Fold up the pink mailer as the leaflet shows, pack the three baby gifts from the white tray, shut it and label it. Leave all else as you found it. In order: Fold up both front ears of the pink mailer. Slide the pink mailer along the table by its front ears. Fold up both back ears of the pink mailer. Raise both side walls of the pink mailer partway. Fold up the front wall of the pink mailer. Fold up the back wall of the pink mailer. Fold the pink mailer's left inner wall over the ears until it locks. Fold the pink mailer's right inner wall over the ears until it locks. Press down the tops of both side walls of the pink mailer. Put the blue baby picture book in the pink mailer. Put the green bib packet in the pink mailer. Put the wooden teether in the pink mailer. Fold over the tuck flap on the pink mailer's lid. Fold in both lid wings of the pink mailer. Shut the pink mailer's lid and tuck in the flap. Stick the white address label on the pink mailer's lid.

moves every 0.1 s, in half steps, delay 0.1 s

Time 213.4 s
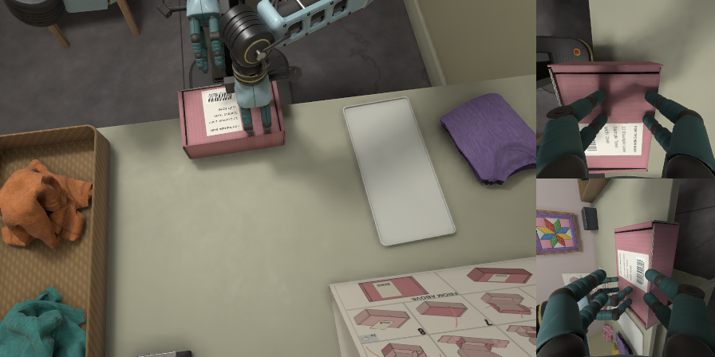C571 R466651364510551415494586551050t518467631i519533631m481533631r481467631e400608368 L489663340500600497514497401050t519533631i519467631m481466632r481532631e551606387

L523508442r500502501
L522508440t500500501
L522508440498502501500
L520508445
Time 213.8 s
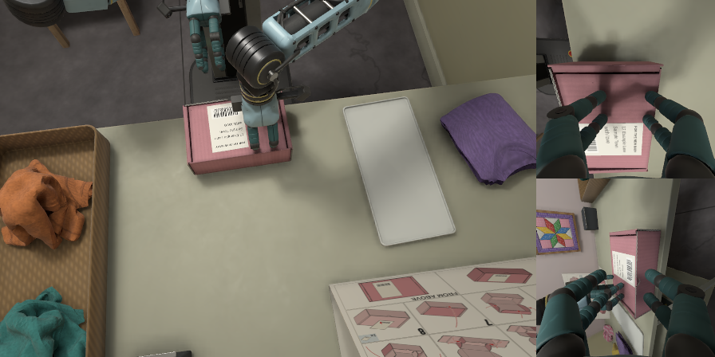C571 R466651364510551415494586551050t518467631i519533631m481533631r481467631e400608368 L493663330500600497514497401050t519533631i519467631m481467632r481533631e548605385

L515508462500502500500m500503499
L509504479
L504482494m500501499e499484496
L503460501m500499500r500502500
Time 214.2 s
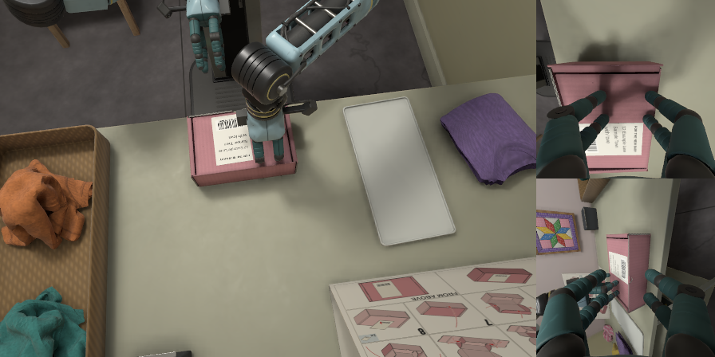C571 R466651364510551415494586551050t518467631i519533631m481533631r481467631e400608368 L495662323500600497513497401050t519533632i519467632m481469631r481533631e544604384

L501456502i500500499r500501500
L500470504t500500499m500498500r500500499
Lr500499499
Lm500499500
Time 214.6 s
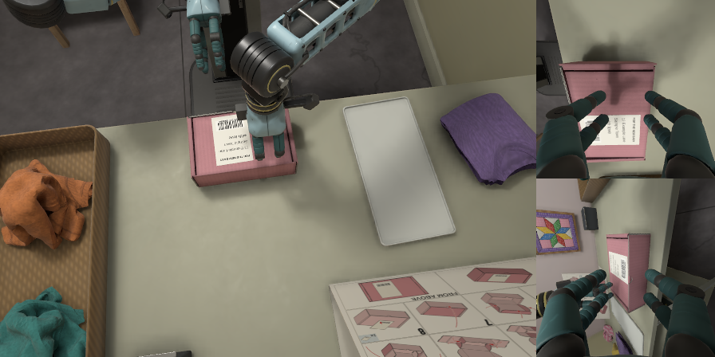C571 R466651364510551415494586551050t518467631i519533631m481533631r481467631e400608368 L495657323500600497513497401050t519533631i519467631m481468631r481534631e545600383

hold
hold
L488500509t500488500i500512500m500512500r500488500
L477500518
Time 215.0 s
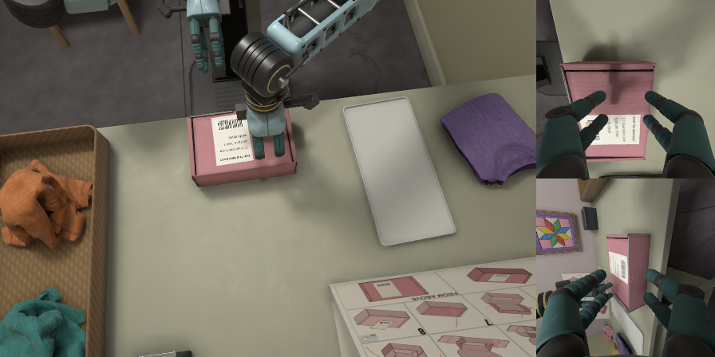C571 R466651364510551415494586551050t518467631i519533631m481533631r481467631e400608368 L495657323500600497513497401049t519532631i519467631m481467631r481533631e545600383

L466502522t500488500i500512500m500512500r500488500
L462502523t500495500i500510500r500490500
L460502524t500495500i500504500m500505500r500496500
L462502523i500504500m500504500r500496500
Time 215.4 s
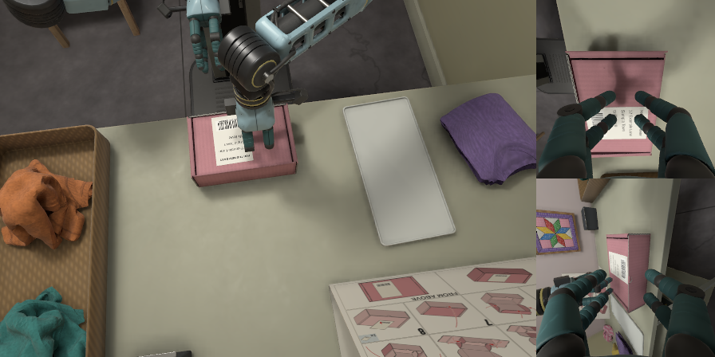C571 R466651364510551415494586551050t518467631i519533631m481533631r481467631e400608368 L490657326500600497513497401022t519519631i519481631m481480631r481519631e544601383

L463500525t500495499i500507498m500508498r500493498
L462500523t500499500i500502500m500502500r500498500
L462500523t500493498i500510497m500510497r500490497
L464502523t500501501i500499501m500498501r500501501
